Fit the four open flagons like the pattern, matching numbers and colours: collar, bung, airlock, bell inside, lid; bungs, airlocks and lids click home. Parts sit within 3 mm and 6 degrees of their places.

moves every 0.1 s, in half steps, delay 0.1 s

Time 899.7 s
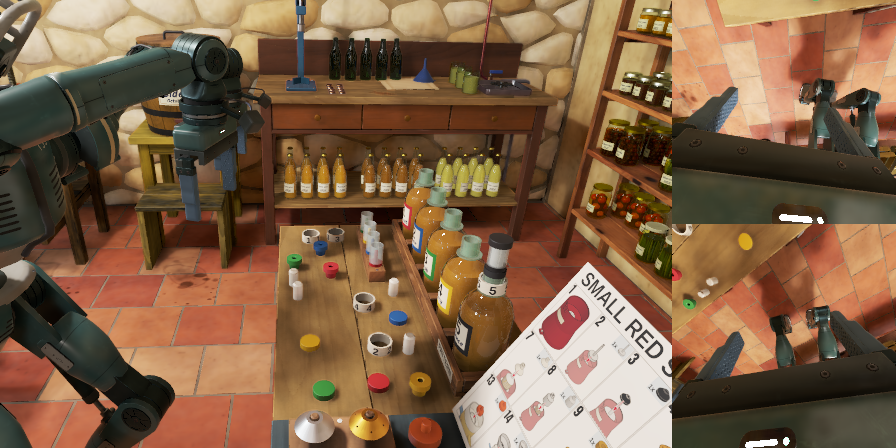C527 R453584433500600500475500403110e404543378 L441603533500600499475499403110e382559578

hold
R500496500 L500496500
R500488500e500488500 L500488500e500488500
R500476500e500476500 L500476500e500474500
R500466500e500466500 L500466500e500464500
R500458500e500460502 L500458500e500462500
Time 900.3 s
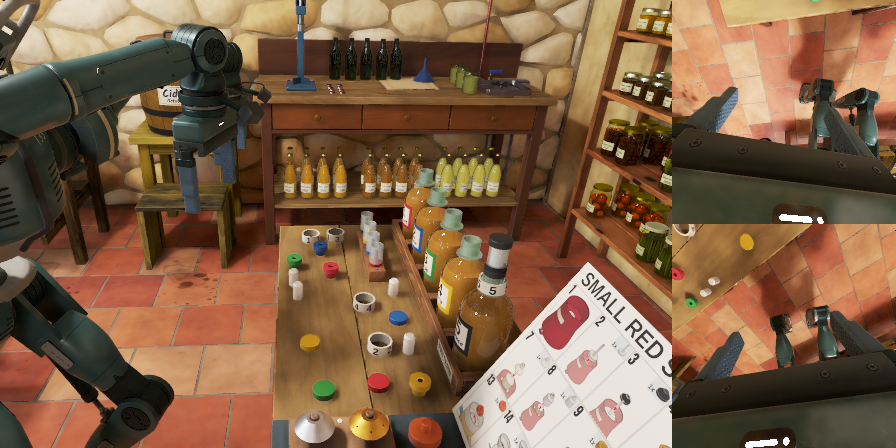C527 R453579433500600500475500403110e404539378 L441598533500600499475499403110e382555578

R500450500e500456502 L500452500e500458500
R500452500e500456502 L500452500e500456500
R500458500e500458500 L500458500e500458500
R500462500e500460500 L500460500e500460500
R500460500e500460500 L500460500e500460500
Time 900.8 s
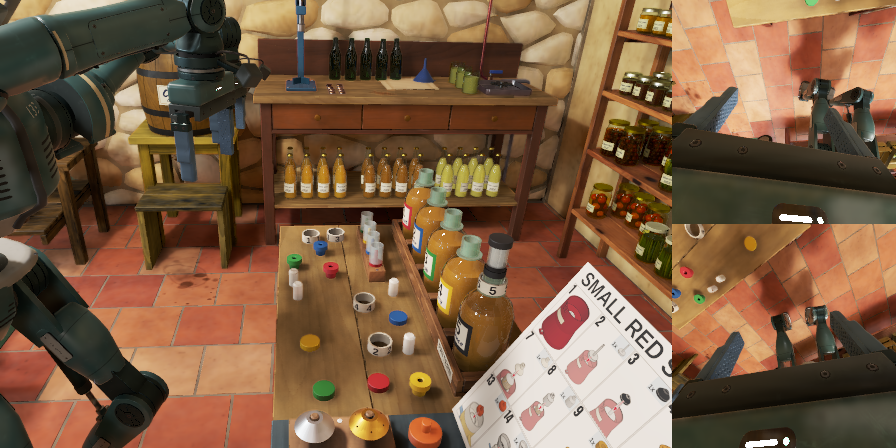C527 R453567433500600500475500403110e404527378 L441586533500600499475499403110e382543578

R500458500e500460500 L500458500e500460500
R500462500e500460500 L500462500e500460500
R500462500e500460500 L500462500e500462500
R500460500e500460500 L500460500e500460500
R500460500e500460500 L500460500e500460500
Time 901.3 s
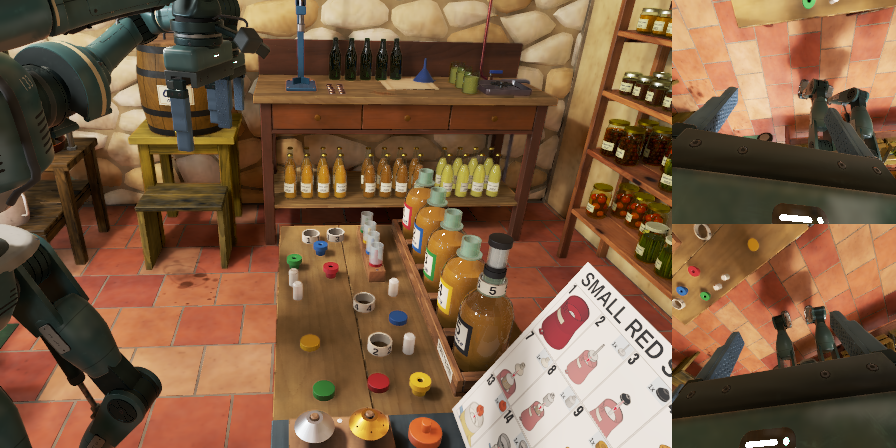C527 R453555433500600500475500403110e404515378 L441574533500600499475499403110e382532578

R500462500e500462500 L500462500e500460500
R500462500e500462500 L500462500e500462500
R500462500e500462500 L500462500e500462500
R500462500e500462500 L500462500e500462500
R500464500e500462500 L500464500e500462500
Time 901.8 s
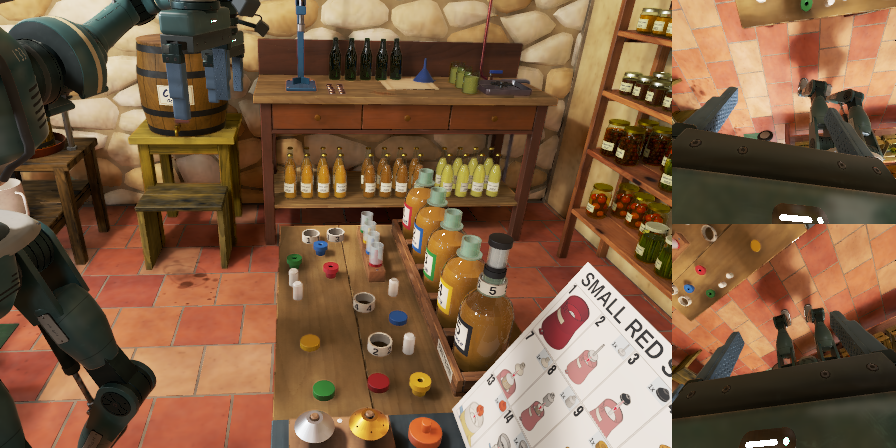C527 R453545433500600500475500403110e404505378 L441564533500600499475499403110e382521578

R500468500e500464498 L500468500e500464500
R500476500e502468496 L500476500e500468502
R500488500e502482496 L500488500e500480502
hold
hold
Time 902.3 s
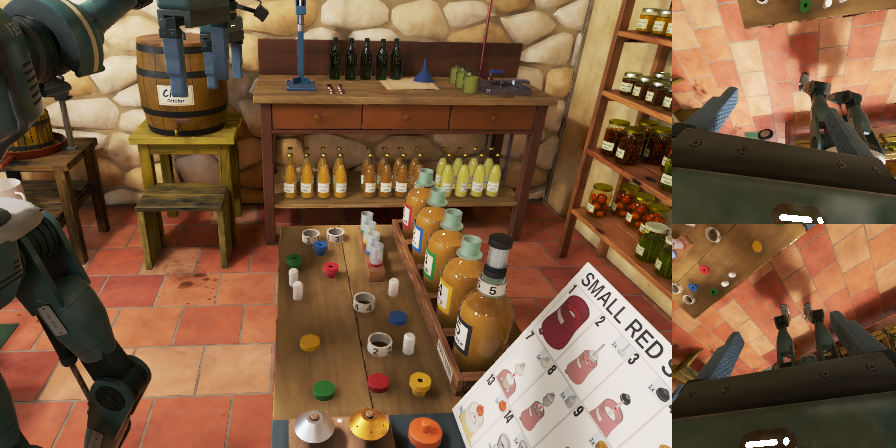C527 R453540433500600500475500403110e404498378 L441559533500600499475499403110e382514578

hold
L500498500
hold
B505501495
B516502482
B531504466
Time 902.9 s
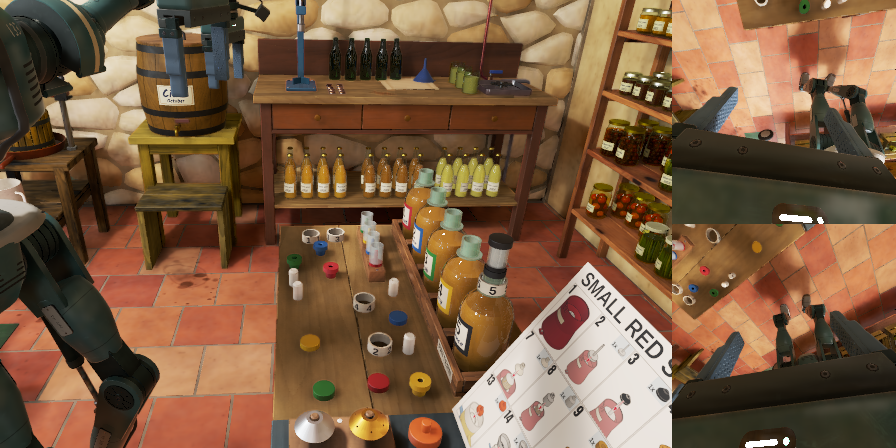C527 R455539431501600500473500404110e405498376 L444558531500600499473499404110e387514577

B545505453
B553506445
B554506443
B549505447
B539504457
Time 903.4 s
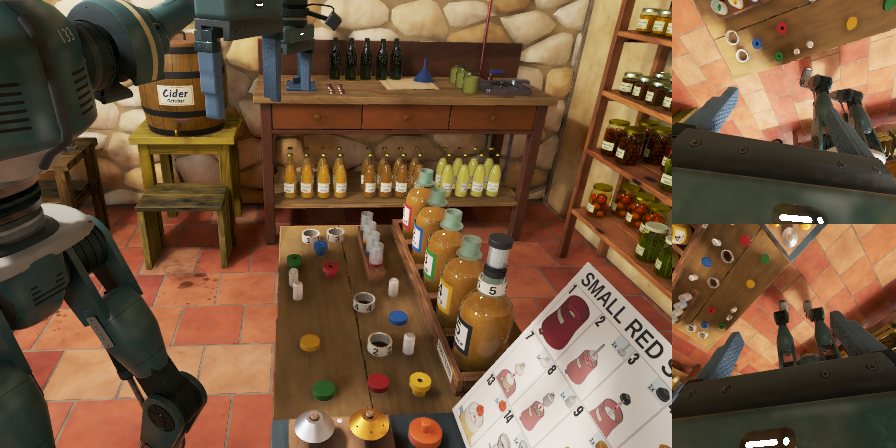C527 R476540403500600500454500411110e415498360 L486559503499600500454499411110e438514560

B525503472
B510501489
hold
hold
hold
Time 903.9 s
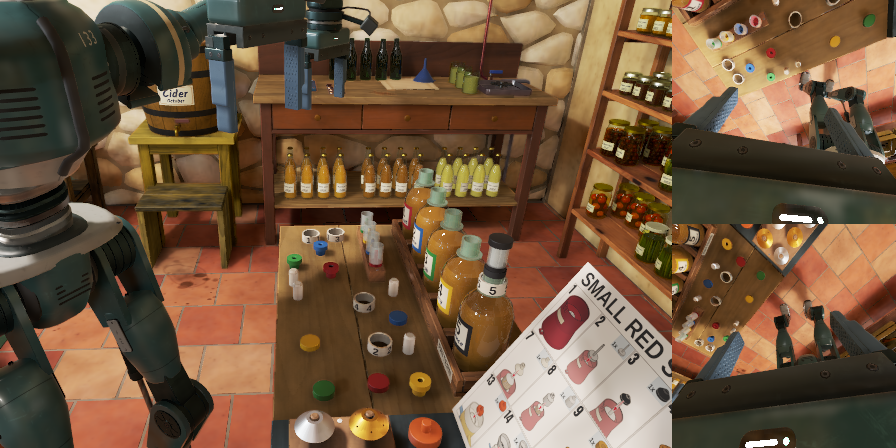C527 R479539395501600500450500413110e417498355 L494558495500600499450499414110e449514554

hold
hold
hold
R501500480 L496522514500494498460
R504500454 L496548530498488498460
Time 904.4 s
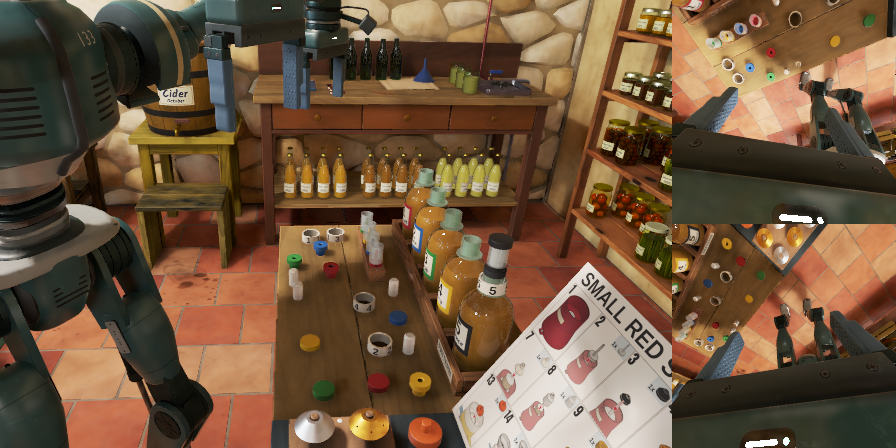C527 R479540394500600500450500413110e417499354 L494560496500600500451500413105e448515555

R505500428 L495568542497480496460
R508500410 L491582551497474494463
R509500402 L491588555499472492500
R508500406 L491590557499470492500
R506502424 L491590557499470492500
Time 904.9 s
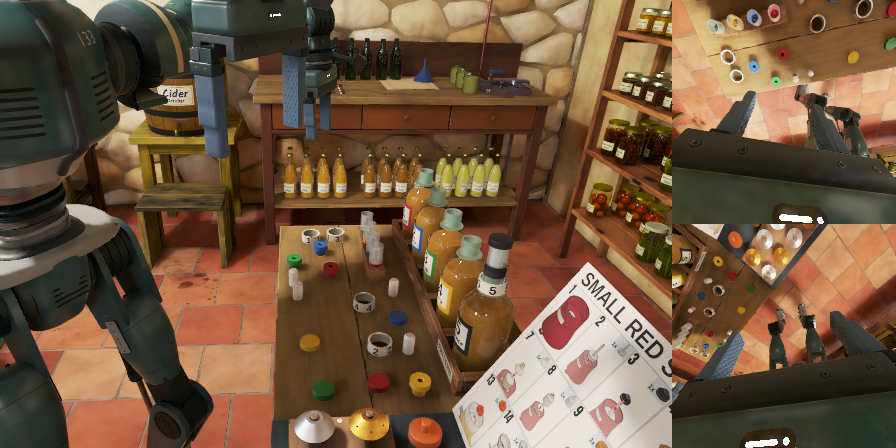C527 R481540370500600500450500414110e413502345 L492583509506600498474500404060e433509558

R503500446 L491590557499470492500
R502500472 L491590557499470492500
R501500492 L493590556499470492500
L493590556499472492500
L491590555501472492500
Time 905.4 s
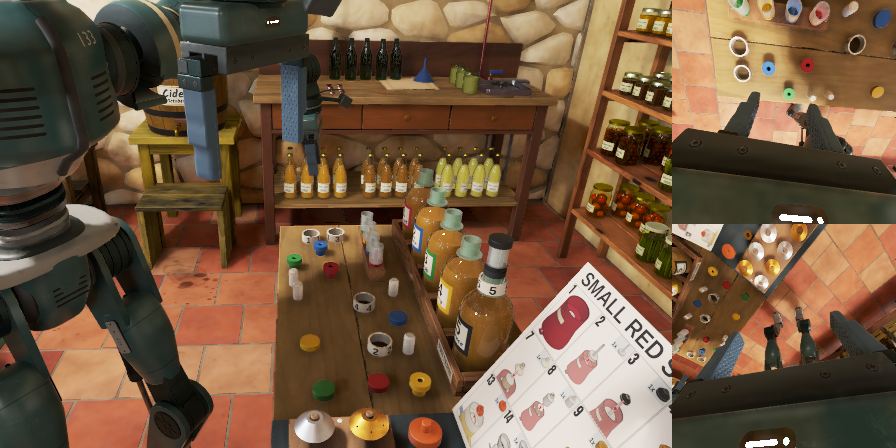C527 R482540363500600500450500413110e412503343 L490608525514599500502499400059e432508557

L491588555501470492500
L493590556501470492500
L493590556501470492500
L491590555503470494500
L491590555503470492500
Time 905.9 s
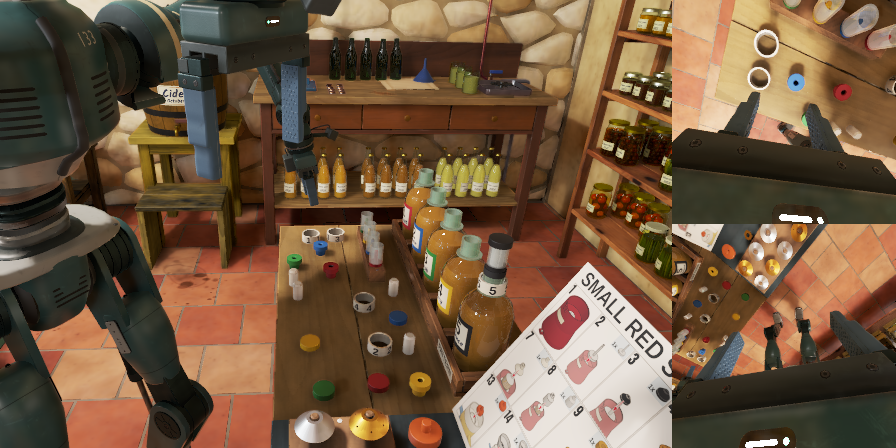C527 R482540363500600500450500413110e412503343 L488634541520598506531500405059e440518559

L491586553503472492500
L493570541503480494500
L496550528502488496500
L498524514
L499506506500498500500
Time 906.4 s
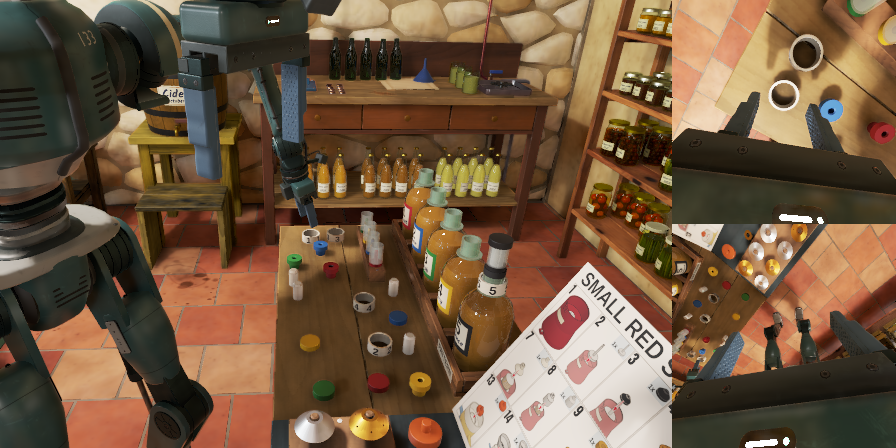C527 R482540363500600500450500413110e412503343 L486651550523596512545500411059e446529559

hold
hold
L506520497
L511542495
L508548497
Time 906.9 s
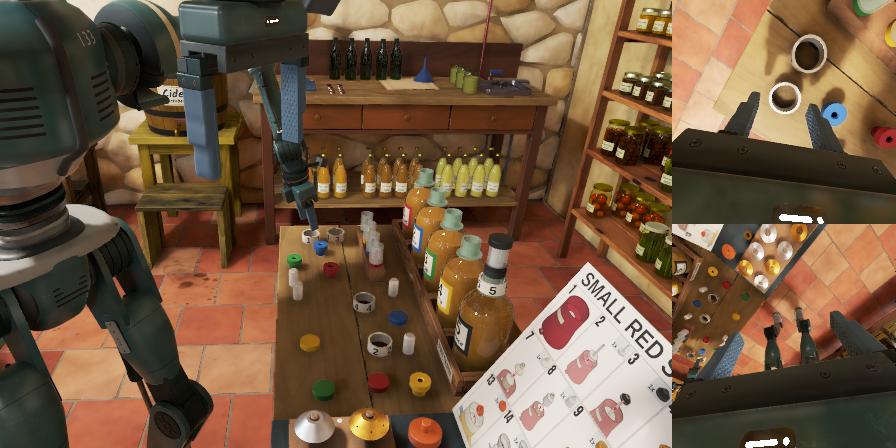C527 R482540363500600500450500413110e412503343 L487655550523597512546500411059e449533558

L502542500
L500528500
L500514500
hold
L500502500
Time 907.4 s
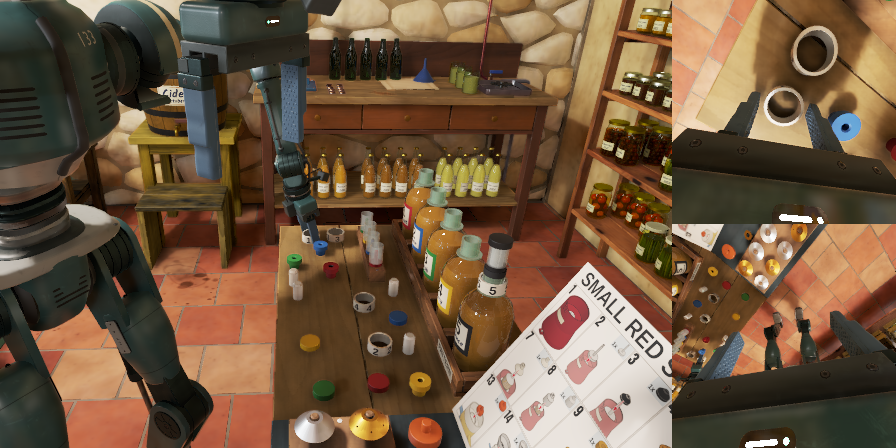C527 R482540363500600500450500413110e412503343 L488662550523597512546500411059e453538556

hold
L500500500500500500484
hold
hold
hold
hold
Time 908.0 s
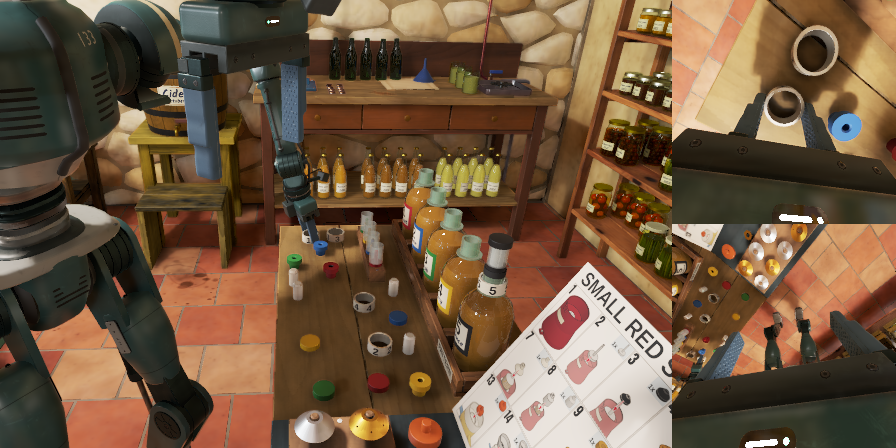C527 R482540363500600500450500413110e412503343 L488662550523596512546500411046e453538556

hold
L500490500
L500472500
L508448499
L524426499
L540418499502502500500
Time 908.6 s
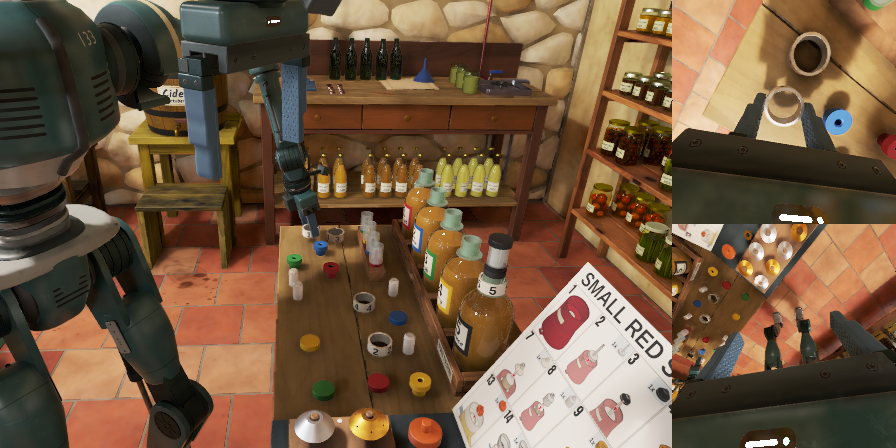C527 R482540363500600500450500413110e412503343 L489654550523597512546500411046e448530558

L555418499e475462505
L563422500500502500500e479474503
L566426501e486484502
L570430501500502500500e494494501
L574434502
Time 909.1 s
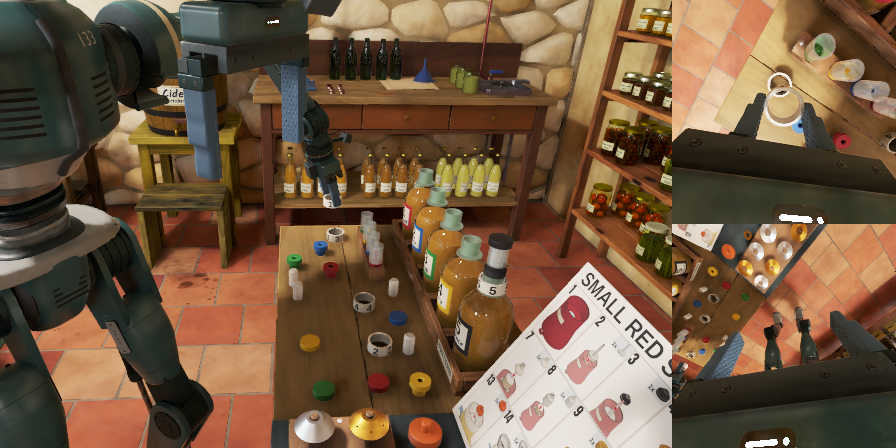C527 R482540363500600500450500413110e412503343 L505632550523597512544500410046e443523559

L574436502500502500500
L577438500
L581442500502502500500
L585446501502502498500
L587452501500502498500
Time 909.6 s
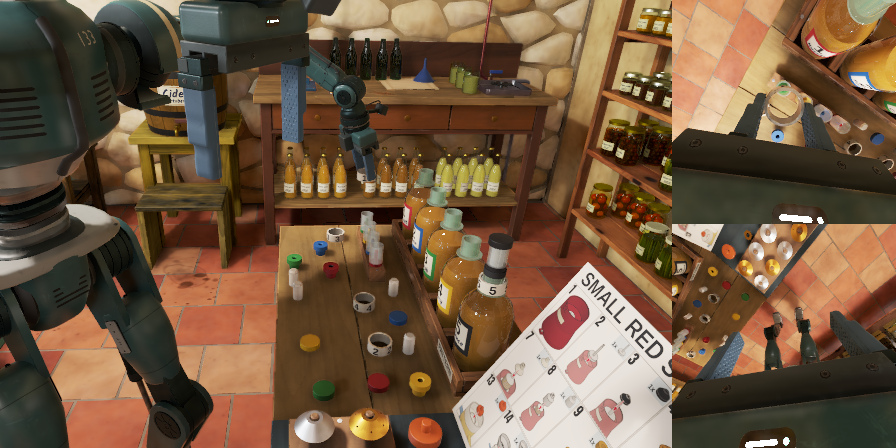C527 R482540363500600500450500413110e412503343 L526614550523597511542500409046e449528558

L589456501500502500500
L593464502502502500500
L597472500502502498500
L585484501
L560496502
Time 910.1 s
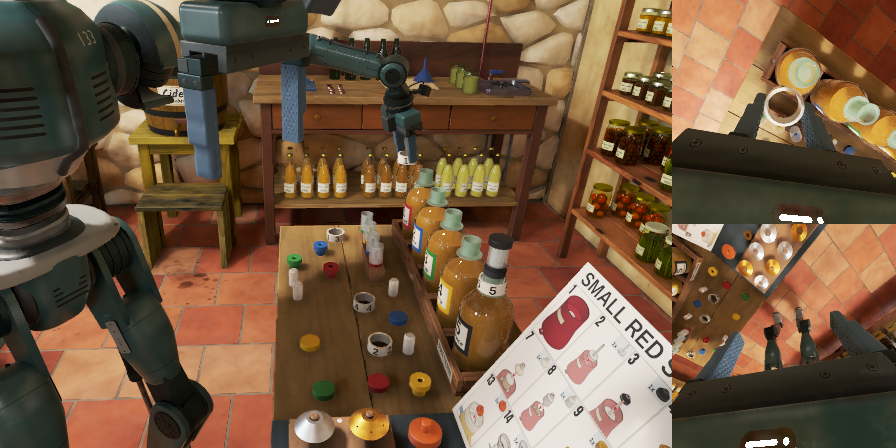C527 R482540363500600500450500413110e412503343 L551604550523597510540500409046e466542548

L534500500
L514500502
hold
hold
hold
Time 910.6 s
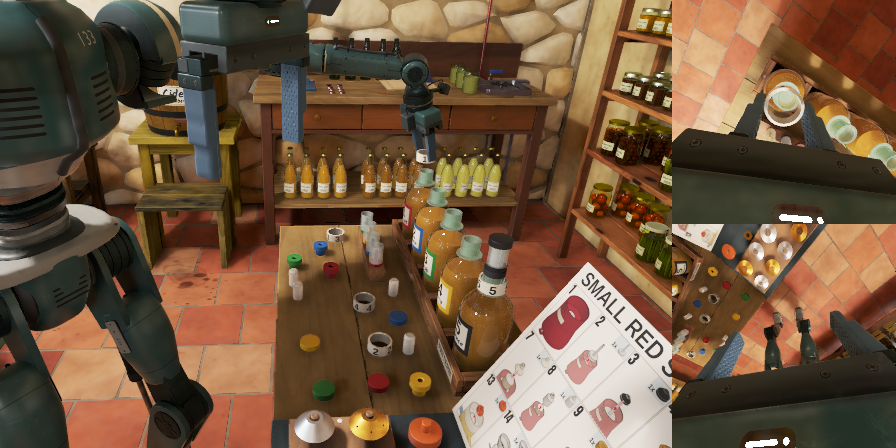C527 R482540363500600500450500413110e412503343 L558604550524597511540500409046e470545544

L500500500
L500500498
L505504495
L507508491
L505512491
L502516496
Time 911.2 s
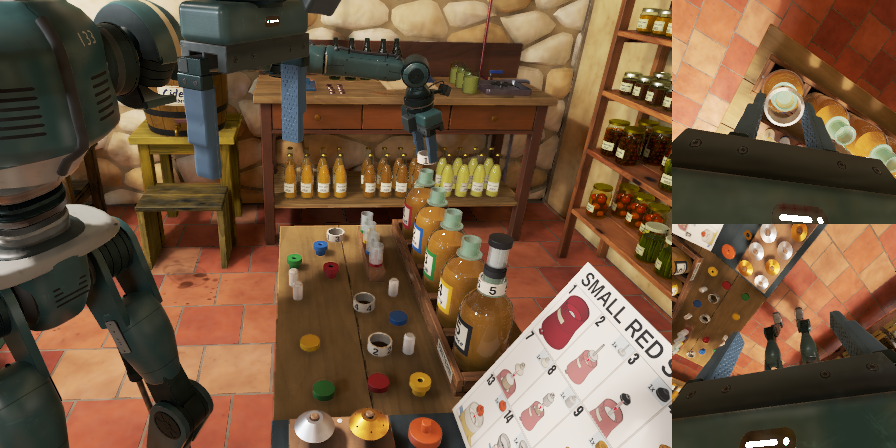C527 R482540363500600500450500413110e412503343 L559605549524596511540500409046e471546543

L500522500
L500524500
L500526500
L500528500
L500530500
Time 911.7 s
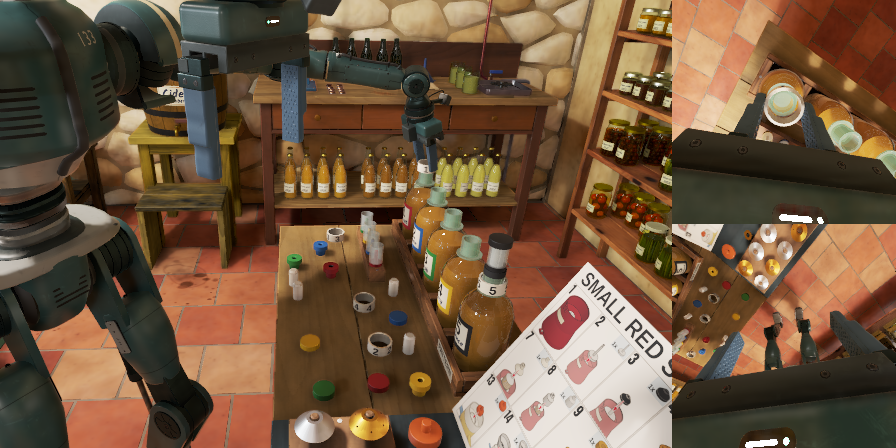C527 R482540363500600500450500413110e412503343 L559611548524596511541500409046e471548542

L500528500
L500524500
L500518500
hold
hold
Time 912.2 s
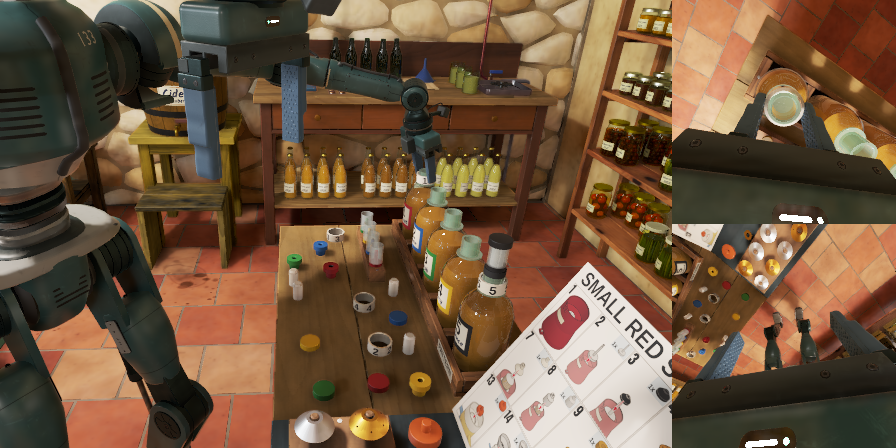C527 R482540363500600500450500413110e412503343 L559618548524596511541500409046e472550541

L500502500
hold
L500502500500500502512
hold
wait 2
L500494500
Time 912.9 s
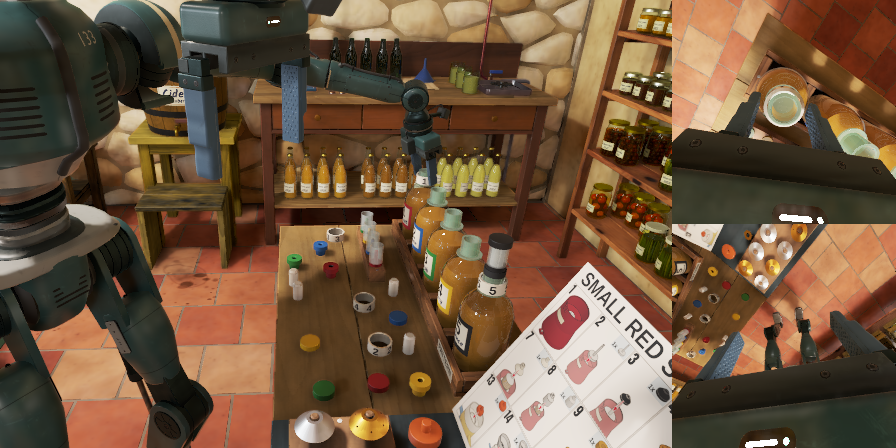C527 R482540363500600500450500413110e412503343 L559618548523597511541500409058e472550541

L500474500
L494454501
L462454501500502498503
L425470500500504498500
L405500504500506500500
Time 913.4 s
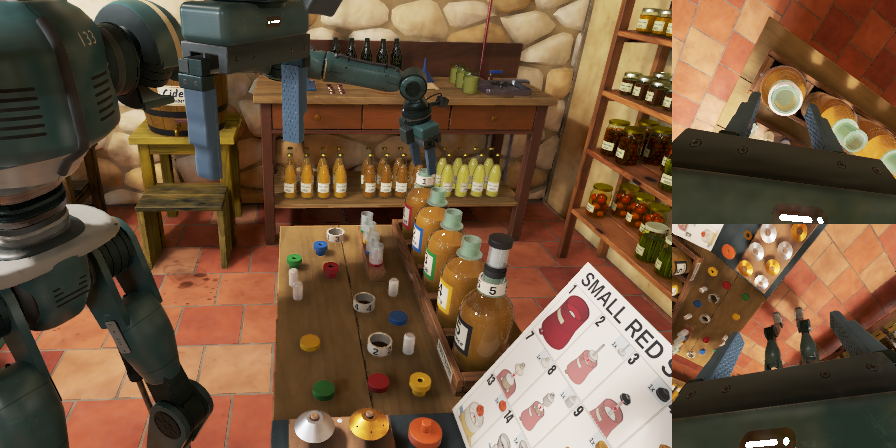C527 R482540363500600500450500413110e412503343 L553609548524596511540500408061e463542550

L402528506498506502500
L406550506498506502500e448452530
L410562509498506502500
L418568508498506502500
L422572510500506502500
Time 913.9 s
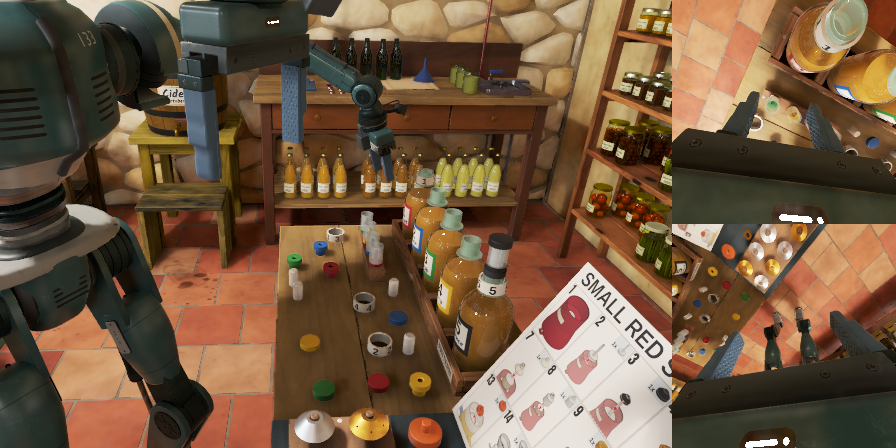C527 R482540363500600500450500413110e412503343 L528620550525596509535500406061e450529557

L428576509500506500500
L432580507500506500500
L437584506500506502500
L443584505500506502500
L457570505
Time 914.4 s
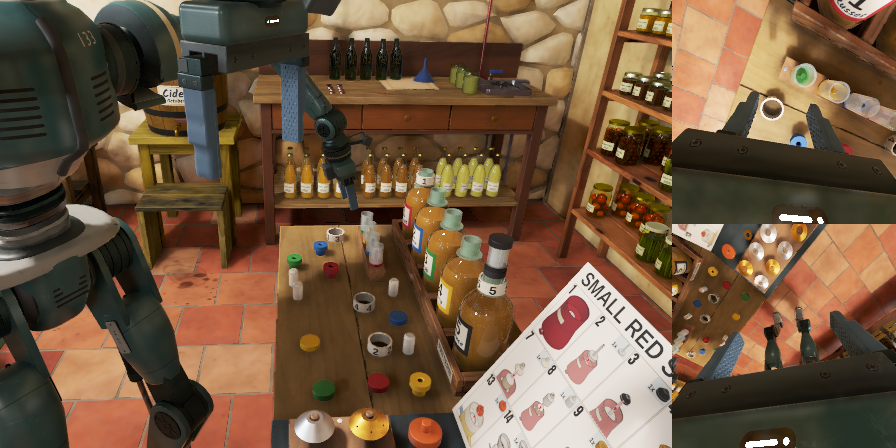C527 R482540363500600500450500413110e412503343 L509642552525597508529500404061e451530557

L471550502498502500500
L486524500
L496506499
L500500500
hold
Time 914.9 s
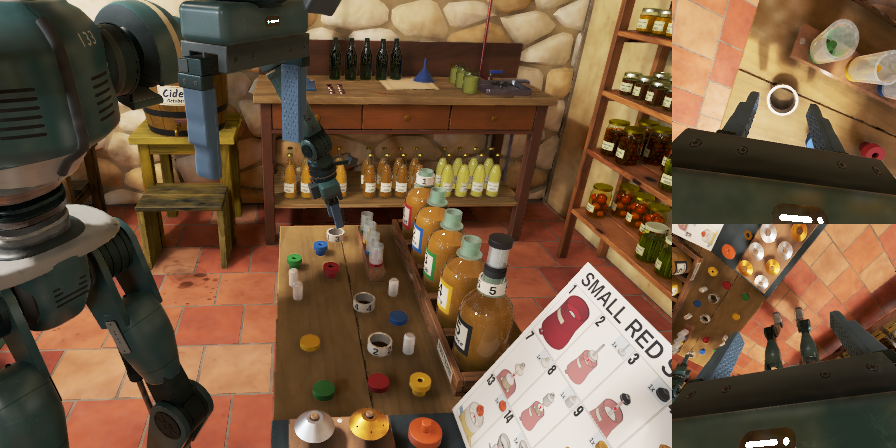C527 R482540363500600500450500413110e412503343 L504652553525597507528500404061e453533556

L500504500
L502520500
L502538500
L500546500
L500542500
L500526500
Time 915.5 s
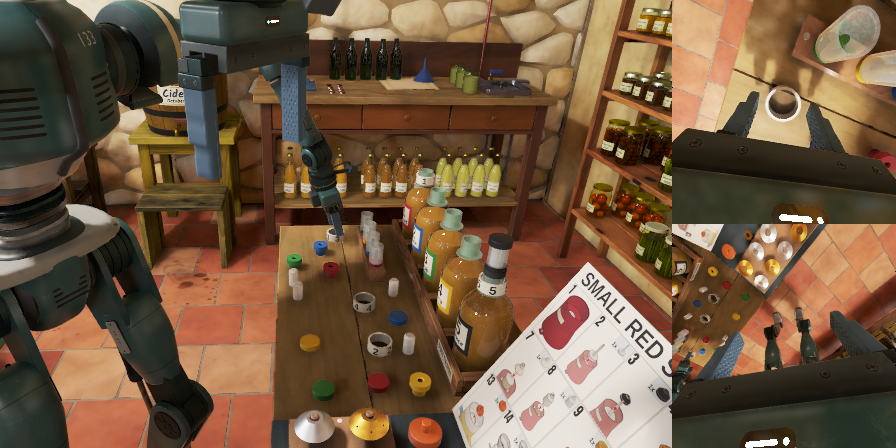C527 R482540363500600500450500413110e412503343 L504660553525597507528500404061e457540554

L500512500
L500506500
hold
hold
L500498500502500500483
